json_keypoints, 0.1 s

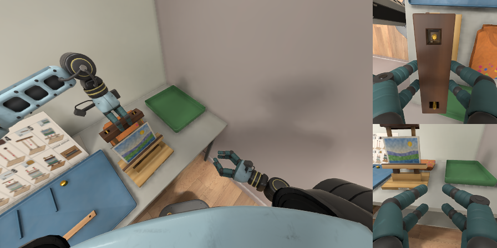R 297 -184 166, 71 67 -21, 68 -73 0, 22, tips 19 -19 131, 19 19 131, -19 19 131, -19 -19 131. L 461 192 301, -17 -15 -97, 75 63 -23, 41, tips 19 28 130, 19 -30 131, -19 -30 131, -19 28 131. Base. Camera 124 -12 697, 58 -10 -81, -17 -99 0
{"right": {"points": [211.2, -264.6, 191.7, 282.4, -169.2, 166.0, 311.0, -199.7, 165.9], "thumb": [18.6, -18.9, 130.6], "index": [18.6, 19.2, 130.9], "middle": [-18.6, 19.3, 131.1], "ring": [-18.6, -19.1, 130.8]}, "left": {"points": [482.0, 209.8, 417.4, 484.4, 211.1, 293.6, 438.5, 172.7, 307.5], "thumb": [18.6, 27.6, 130.3], "index": [18.6, -30.0, 131.0], "middle": [-18.6, -29.8, 130.8], "ring": [-18.6, 27.9, 130.5]}, "base": [0.0, 0.0, 0.000]}

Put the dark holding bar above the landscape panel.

{"right": {"points": [211.2, -264.4, 191.7, 282.3, -168.9, 166.1, 311.1, -199.7, 166.0], "thumb": [18.6, -19.0, 130.6], "index": [18.6, 19.1, 131.6], "middle": [-18.6, 19.4, 131.3], "ring": [-18.6, -18.6, 130.9]}, "left": {"points": [475.3, 206.5, 395.8, 472.3, 203.2, 273.6, 437.4, 173.9, 284.2], "thumb": [18.6, -2.5, 118.2], "index": [18.6, 17.9, 105.0], "middle": [-18.6, 17.1, 104.9], "ring": [-18.6, -16.5, 106.2]}, "base": [0.0, -0.1, 0.000]}
